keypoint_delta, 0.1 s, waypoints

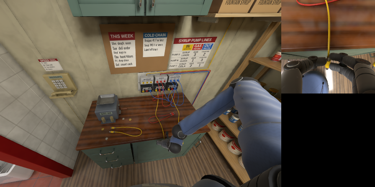R 204 860 345, -1 89 46, 100 0 3, 6, tips 0 -15 158, 15 12 159, -15 14 160. Base. Camera 1735, 0 65 76, 100 0 0

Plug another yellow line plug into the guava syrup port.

R500500499506499502494499501t500517489i500487493m500485492 B500500500
